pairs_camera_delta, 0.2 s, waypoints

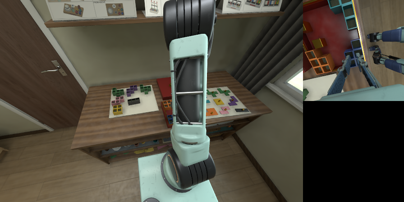R 175 112 752, 0 64 77, 19 76 -62, 22. Base. Camera 733, 0 -64 -77

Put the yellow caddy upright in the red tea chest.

position x=-46 y=-19 z=-7 rotation rx=+0.0 ry=-5.8 rz=-6.7 | base forward=+0 left=+0 turn_left=+0.0
